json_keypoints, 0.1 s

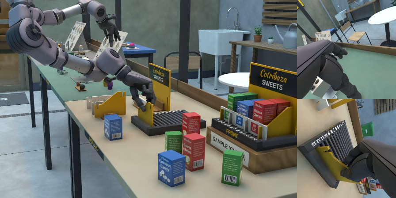R 314 -533 84, -17 -55 -82, 96 -27 -2, 3, tips 15 37 125, 21 56 125, 5 55 126, -12 43 55, -28 40 51. L 687 99 252, 23 -4 -97, -83 -54 -17, 96, tips 15 12 123, 26 -105 124, 5 -106 125, -16 -106 122, -40 -102 103. Base. Camera -611 -1487 460, 68 69 -25, 71 -70 1
{"right": {"points": [334.5, -467.8, 182.5, 303.1, -530.3, 84.4, 325.2, -536.5, 83.9], "thumb": [15.2, 37.4, 124.7], "index": [21.2, 55.9, 125.3], "middle": [5.0, 54.7, 125.6], "ring": [-11.8, 43.1, 55.2], "little": [-27.7, 40.0, 51.0]}, "left": {"points": [659.3, 103.8, 368.3, 639.0, 67.4, 241.7, 734.7, 129.8, 261.5], "thumb": [15.0, 12.0, 123.1], "index": [25.9, -105.4, 124.4], "middle": [5.0, -106.2, 125.3], "ring": [-16.1, -106.4, 121.7], "little": [-39.7, -102.0, 103.2]}, "base": [0.0, 0.0, 0.000]}

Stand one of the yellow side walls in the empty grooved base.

{"right": {"points": [335.2, -467.0, 183.6, 302.3, -529.2, 85.4, 327.3, -536.2, 84.9], "thumb": [15.2, 35.3, 124.7], "index": [21.2, 59.1, 125.3], "middle": [5.0, 57.8, 125.7], "ring": [-11.7, 43.1, 55.2], "little": [-27.3, 39.3, 51.8]}, "left": {"points": [659.3, 103.8, 368.4, 638.9, 67.5, 241.8, 734.8, 129.7, 261.6]}, "base": [0.0, -0.1, 0.000]}
